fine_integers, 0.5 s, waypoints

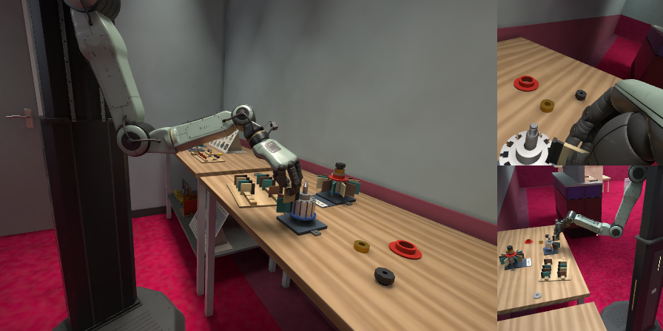R 555 363 135, 17 30 -94, 96 -26 9, 0, tips 20 46 148, 31 65 150, 8 65 150, -13 51 67. Base. Camera 923 -235 372, -66 71 -24, 73 69 6
55471,36256,13495,-23450,-18257,-4861,15,1954,4552,14809,3119,6472,14972,816,6481,14964,-1343,5121,6698,0,0,0

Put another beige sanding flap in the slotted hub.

55486,36326,12652,-23416,-18287,-4880,0,2131,5840,14386,2943,5734,14699,790,5810,14576,-1340,5124,6690,-19,-1,0
